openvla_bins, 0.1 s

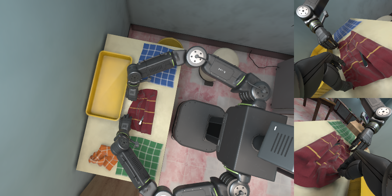R -68 -9 955, 1 9 100, -19 98 -8, 0, tips 11 36 104, 18 40 105, 3 37 105, -11 38 102, -23 40 92. L -103 145 943, 1 7 100, -11 99 -7, 48, tips 12 -9 105, 19 -70 107, 1 -69 107, -11 -68 103, -25 -69 93. Base. Camera 995, 0 -8 -100

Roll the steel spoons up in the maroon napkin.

128 128 128 128 128 128 0 128 128 128 128 128 128 128 128 128 128 128 128 128 128 128 128 127 128 129 128 130 189 128 128 128 128 127 128 128 126 128 128 127 128 128 127 128 128 128 128
